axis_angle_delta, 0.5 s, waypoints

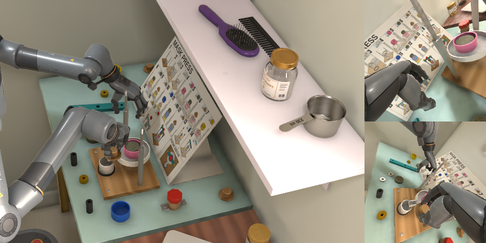R 402 -77 144, -1 0 -100, 64 77 0, 20, tips 16 29 123, 25 65 125, 6 65 124, -13 42 57. L 508 141 82, 0 0 -100, -91 42 0, 55, tips 17 -11 124, 27 -82 125, 6 -82 124, -13 -40 66. Base. Camera 139 -1202 1350, 29 67 -68, 94 -32 8

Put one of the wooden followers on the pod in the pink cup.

right position: 7.3 4.7 -0.6; rotation: -0.01 -0.05 -1.00 9.4; gripper: 0.5; thumb: 0.2 1.6 -0.4; index: -0.1 -0.8 -0.3; middle: 0.0 -0.7 -0.3; ring: 0.0 0.0 0.0
left position: 0.0 0.0 0.0; gripper: 5.5; thumb: 0.0 0.0 0.0; index: 0.0 0.0 0.0; ring: 0.0 0.0 0.0
base: 0.0 0.0 0.0
